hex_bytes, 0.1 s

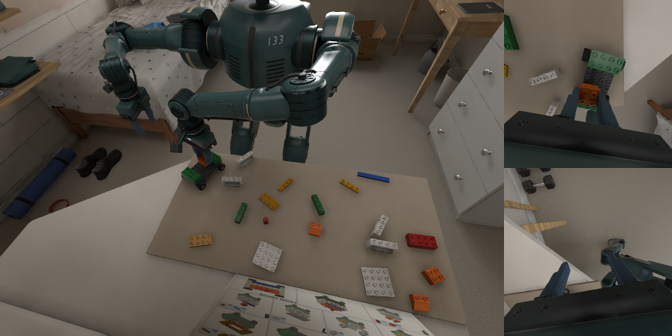R -412 523 614, 0 100 0, 18 0 98, 70. L -196 556 479, 0 100 0, -81 0 58, 31. Base. Camera 653, -6 79 61, 100 7 0

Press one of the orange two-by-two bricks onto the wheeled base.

8008008008008008005D17F38428167FA801823FFC800800800
